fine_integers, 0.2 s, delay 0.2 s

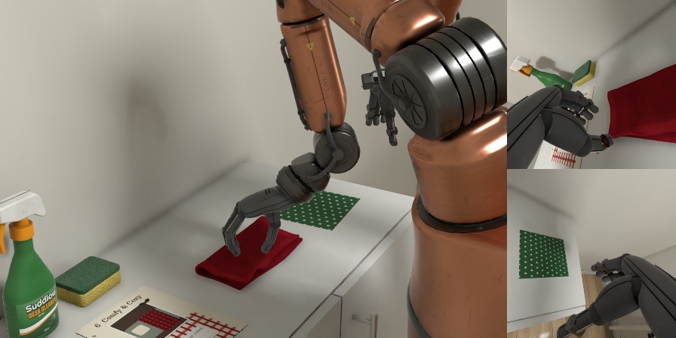R 455 67 200, 0 0 -100, 100 0 0, 81, tips 13 -10 103, 18 89 104, 3 90 105, -11 90 102. L 348 328 68, 3 13 -99, -17 -98 -13, 34, tips 12 -16 104, 18 -63 105, 3 -63 105, -11 -63 102. Camera -807 615 726, 89 -22 -40, -25 -97 0
45511,6722,19959,-22233,-22191,10,8060,1251,-1033,10330,1776,8897,10428,329,8961,10529,-1056,8988,10219,34778,32834,6765,-29979,2592,-218,3411,1226,-1592,10445,1789,-6271,10489,323,-6254,10541,-1074,-6294,10181

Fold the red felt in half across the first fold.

45509,6735,19976,-22234,-22193,6,8060,1251,-1032,10330,1776,8896,10428,329,8961,10529,-1056,8988,10219,35823,35831,6225,-31128,-5356,-22,3438,1213,-1605,10445,1786,-6277,10487,320,-6272,10546,-1071,-6300,10177
